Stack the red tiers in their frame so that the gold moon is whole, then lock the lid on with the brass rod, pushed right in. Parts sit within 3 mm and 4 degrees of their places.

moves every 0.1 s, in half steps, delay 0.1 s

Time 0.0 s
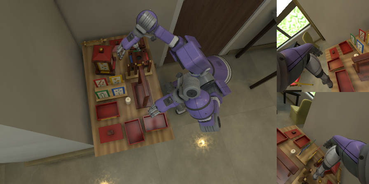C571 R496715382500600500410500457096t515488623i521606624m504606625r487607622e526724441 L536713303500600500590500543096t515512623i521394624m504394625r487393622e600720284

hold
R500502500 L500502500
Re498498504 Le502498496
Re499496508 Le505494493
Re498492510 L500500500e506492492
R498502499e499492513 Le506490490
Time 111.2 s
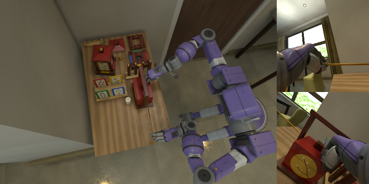C571 R526771363464592488413462470000t521544580i516554626m506544575r490540566e620735427 L533765274414552498546577545006t513464624i521441627m504446625r488450622e587730218

L494502500
hold
Ri503482493
Ri503481493 L497502501
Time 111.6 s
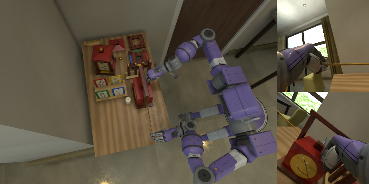C571 R526771363463592488413462470000t521544580i516553626m506544575r490540566e620735427 L533765274414552498546577545006t513464624i521441627m504446625r488450622e587730218

Ri503480492 L497502501503498499500
Ri501480491 L499502502505498498500
L499502502504498500500
Ri502482491 L497502501503498499500
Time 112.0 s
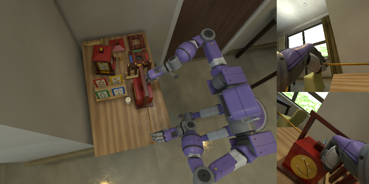C571 R526771362464592487413461469000t521544580i518548625m506544575r490540566e620735427 L533765274415552499546576547006t513464624i521441627m504446625r488450622e587731218

L497502503
Ri504483491
Ri504482491
hold
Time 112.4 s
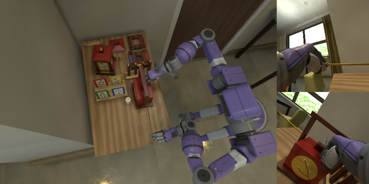C571 R526771361464592487413462469000t521544580i517547624m506544575r490540566e619735427 L533766274415552498545575548006t513464624i521441627m504446625r488450622e587731218

hold
Ri504482491
Lt506485495
L497500503
L496500505
hold
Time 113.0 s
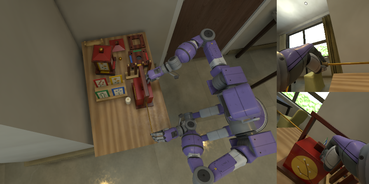C571 R526771361464592487413462469000t521544580i517547624m506544575r490540566e619735427 L533765274415552499545575548006t513464624i521441627m504446625r488450622e587731219

hold
Ri504481491
L497502501
Ri504483492 L502504501
Ri503484493 L508508501
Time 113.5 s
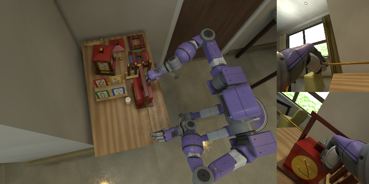C571 R526771361464592487413462469000t521544580i517547624m506544575r490540566e619735427 L533765274415552498545575548006t513464624i521441627m504446625r488450622e587731219

Ri504483492 L507508503
L503506503
hold
hold
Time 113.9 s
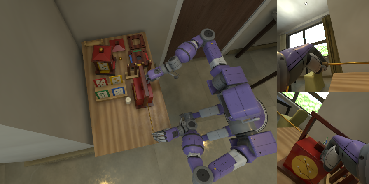C571 R526771361464592487413462469000t521544580i517547624m506544575r490540566e619735427 L535767274415552499545575548006t514464624i521441627m504446625r488450622e586732219

Ri504484492
hold
Ri503485493
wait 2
L494502504
L490504504
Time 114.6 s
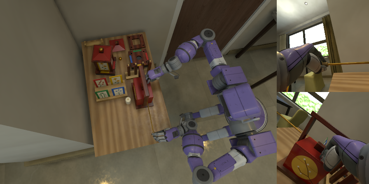C571 R527771361464592487413462469000t521544580i517547624m506544575r490540566e619735427 L535767274415552498545575548006t514464624i521441627m504446625r488450622e586732219

L491504507
L492504510
Ri503485493 L495502513
L494502515
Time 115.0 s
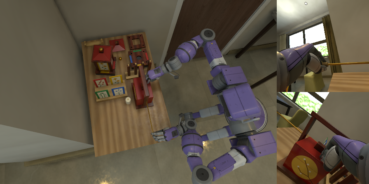C571 R527771361464592487413462469000t521544580i517547624m506544575r490540566e619735427 L534767276415552498545575548006t514464624i521441627m504446625r488450622e586733220

L495502513e494498515
hold
Lt505485495
Lt505483494i499517494m500501500
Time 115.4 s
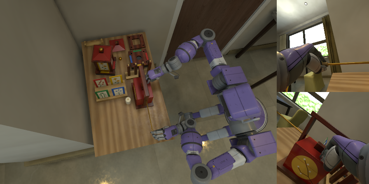C571 R527771361464592487413462469000t521544580i517547624m506544575r490540566e619735427 L534767277415552498545575548005t513464624i522440627m504446625r488450622e585733222

Lt505481493i499518493m500502499
Lt505480492
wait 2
Ri503486493 L498508516504500500500t505481493e505554493
L496512520506498500500e513600490
L496514524506498500500e510590502
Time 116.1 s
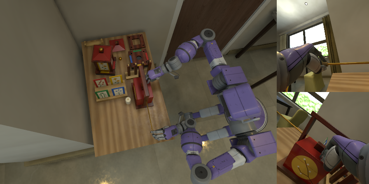C571 R526771361464592487413462469000t521544580i517547624m506544575r490540566e619735427 L534768278415552498545574550005t513463623i523440627m504446625r488450622e586742220

Ri503484492 L494510534504500500500e501558518
L492506544e494540530
Ri503484493 L490504550502502501500t507483494i497520492m500505498e493536534
L489504554e492534540
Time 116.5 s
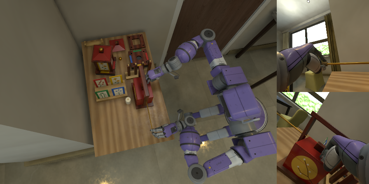C571 R526771361464592487413462469000t521544580i517547624m506544575r490540566e619735427 L533769282415552497543573553004t512462623i523440627m504445625r488450622e586752224

L489502558e491530542
Ri503487494 L489502558e491524542
L491502555e491518542
L491502548e492512536
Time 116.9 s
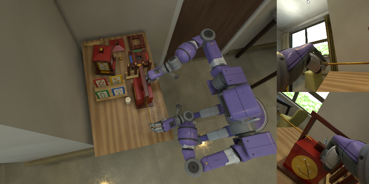C571 R526771361464592487413462469000t521544580i517547624m506544575r490540566e619735427 L532769290415552497543573553004t512462623i523440627m503445625r488450622e584757232

L492502540t509483494m501504499e495510528
Ri503486494 L492500536e497512523
L493502532e499514519
Le499510513
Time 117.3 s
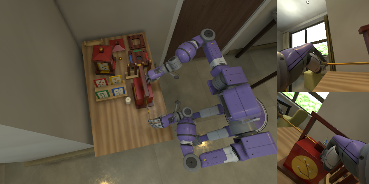C571 R527771361464592487413462469000t521544580i517548624m506544575r490540566e620735427 L531769296415552497543573553004t512462624i523440627m503445626r488450622e584759236

Ri503487494 L495502517
Ri502488495
hold
Ri503487494
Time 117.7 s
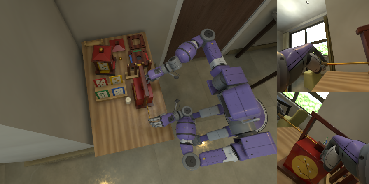C571 R527771362464592488413462469000t521544580i518548625m506544575r490540566e620735427 L531769296415552497543573553004t512462624i523440627m503445626r488450622e584760237

R501544503
hold
hold
Ri503489494 Lt510483493i497521491m501504498
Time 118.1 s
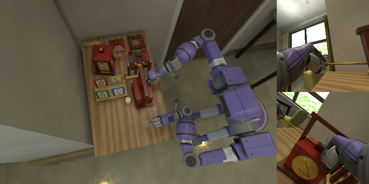C571 R527770361464593487413462469000t521544580i518544623m506544575r490540566e619735427 L531769297414552497543573553004t512462624i523440627m503445625r488450622e584760237

Ri502489495
Ri502490495
hold
Ri501492496 L496502520
L493502527e501514520
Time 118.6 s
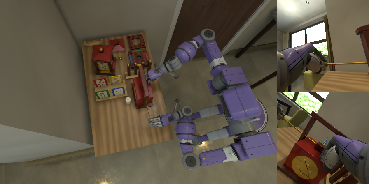C571 R527770361465593487413462469000t521544580i519543623m506544575r490540566e619735427 L530769297415552497543573553004t513462623i523440627m503445625r488450622e584760237

Ri500494498 L492502540e503524529
L492502546e504530536
Ri497499499 L491502555e506532544
L489504558e508532549
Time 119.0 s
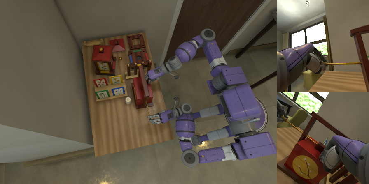C571 R527771361465593487412463469000t521543581i518542622m506544575r490540566e619735427 L530769303415552497543573553004t513462623i523440627m503445625r488450622e585765243

Ri500496498 L487502564e508532553
Ri500497499 L489502565t510484494e509530556
Ri499498499 L488502566e511528557
Ri499499499 L486502566e509516558
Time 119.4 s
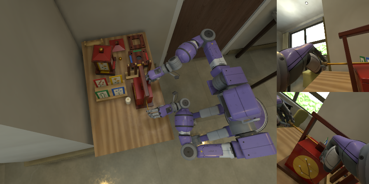C571 R527771361465593487413463469000t521542581i518542622m506544575r490540566e619735427 L528769313415552497543573553004t513462623i523440627m503445625r488450622e586771253

Ri499500500 L488502560
L489502552
Ri498500500 L491504544
Ri498501500 L491504537
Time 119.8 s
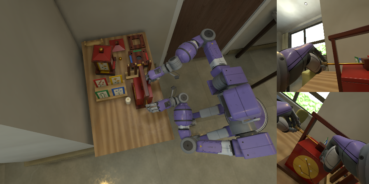C571 R527771361465593487413463469000t521543581i518542623m506544575r490540566e620735427 L526769320414552497542573553004t513462623i523440627m503445625r488450622e587772261

L494502530
Ri497502500 L495502522
Ri497503501
hold
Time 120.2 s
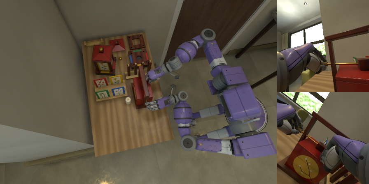C571 R527771361465593487413463469000t521543581i518543623m506544575r490540566e620735427 L526769322414552497543573553004t513462623i523440627m503445625r488450622e587772263

Ri497504501
Ri496505501 Lt511483494i496522491
hold
Ri496507502 Li498521492
Ri495507502
Ri495508502 L494504519501504498500
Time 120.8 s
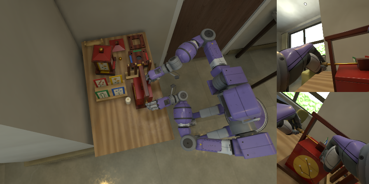C571 R528771361465593487413463469000t521543581i518543623m506544575r490540566e620735427 L526769322414552497543573553005t513463624i521439627m503445625r488450622e587772263

L494504526i498523491
Ri495508502 L493504532499506497500
L493504532
Ri495509502 L492504531
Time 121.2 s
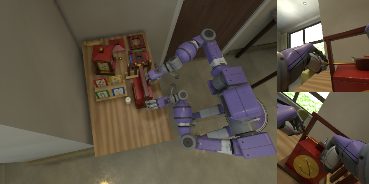C571 R528771361465593487413463469000t521543581i518544623m506544575r490540566e620735427 L525769325415553498544573552003t514462624i531444626m504445625r488450622e587772265

Ri495510502 L492506529500504500500
Ri494510502 L495504528t504481492i489512495m501506497
Ri494511502
Ri494512502
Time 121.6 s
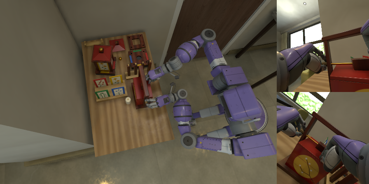C571 R528771361465593487413463469000t521543581i518544623m506544575r490540566e620735427 L525769327415552498544573553004t512461623i526441627m503444626r488450622e588772267

Ri493513502 Lt506484494i496518494
Ri493513503 L493504517
hold
Ri493514502
Ri493515503
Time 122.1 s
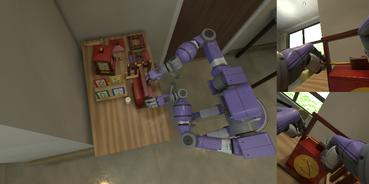C571 R528771361465593487413463469000t521544580i518546624m506544575r490540566e620735427 L525769327415552498544573552004t511460623i522439628m503443626r488450622e588772267

hold
L493502512500502500500t505485495i498519493
L494500504500500500500
L493500501i498520492
L494500500
Lt504483493i497517493
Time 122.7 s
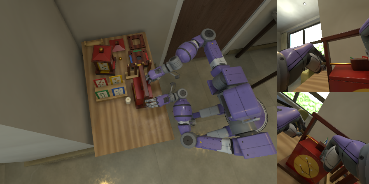C571 R528771361465593487413463469000t521544580i518546624m506544575r490540566e620735427 L525769327415552498543573553004t512462624i524441627m504445625r488450622e587772267

L494502504500500500500t503482493i496515494
hold
hold
R494522504502502496500 L495502502
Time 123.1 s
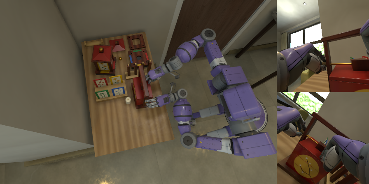C571 R528771361465593487413463469000t521544580i518546624m506544575r490540566e620735427 L525769326415552498543573553004t512462624i523440627m504445625r488450622e588772267

R497504503501500498500 Le496494498
R484494507502500496500i493514502
R474488511504502495500
R480490507i498500499
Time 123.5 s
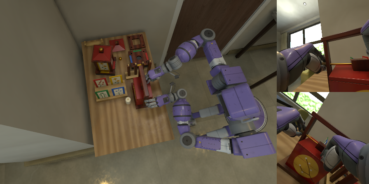C571 R526770362467594487412465468000t521544580i516557627m506544575r490540566e618735427 L525769326415552498543573553004t511462623i523440627m504445625r488450622e587771267

Ri501493498
R499498502i501491498 L500500496500500500500
R501500503 L499498491
Ri500499500 L499498491t502482493
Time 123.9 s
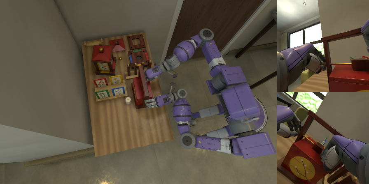C571 R524769363468594489411466469000t521544580i517548625m506544575r490540566e617735427 L525769326415552498543573553004t512462624i523441627m504445625r488450622e587771266

L500500494m500505498
hold
hold
hold
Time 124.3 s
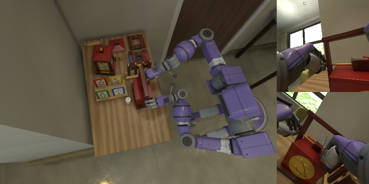C571 R524769363468594489411466469000t521544580i517547624m506544575r490540566e617735427 L525768325415552498543573553004t510462623i523441627m503446625r488450622e587771265

R501502498 L497500501
R500504496501502498500 L495498502
R499510497 L495498502t503486495i498514495m501503498
R498514499 Lt503484494i498515494m501504498
R503518499 Lt503482493
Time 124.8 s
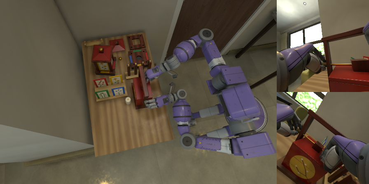C571 R524770362468594489411467469000t521544580i517547624m506544575r490540566e617735426 L524768325415552498543573553004t510462623i523441627m503445625r488450622e587771266

R508524497
R512534496
R512544496i500501500
R510544496
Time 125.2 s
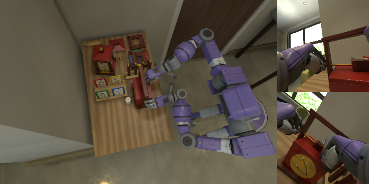C571 R526771362466593489412464470000t521544580i517551625m506544575r490540566e619735427 L524768325415552498543573553004t510462623i523441626m503445626r488450622e587771266

Ri501497499
Ri501495499
Ri501494498
Ri501493498
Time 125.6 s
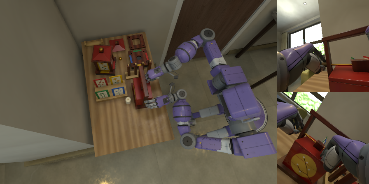C571 R526771362464593489412463470000t521544580i516553626m506544575r490540566e619735427 L524768325415552498543573553004t510462623i523441626m503445626r488450622e587771266

Ri501493498 L497500507
Ri502489497 L495500511
Ri502491497 L497500514t504483494
Ri502490497 L498500516500504500500
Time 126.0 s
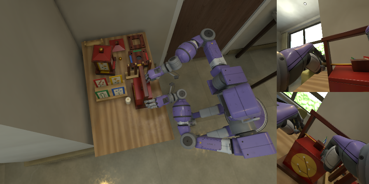C571 R527771362464593489412462470000t521544580i516554626m506544575r490540566e620735427 L524768325415552497543573553003t509462623i523441626m503445626r488450622e587771266

Ri502489496 L499502519i498516494m501507497r500501500
Ri502486495 L498502521
Ri503485495 L498502521
Ri503484494
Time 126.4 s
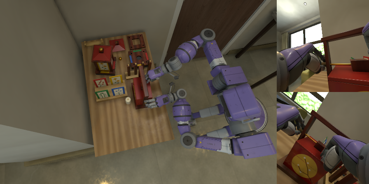C571 R526771361464593489412462470000t521544580i516554626m506544575r490540566e619735427 L524769326415552497543573553003t509461623i524441627m503444626r488451622e587771267

hold
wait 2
R501544503i502485495 Lt506485495
hold
Ri503484494
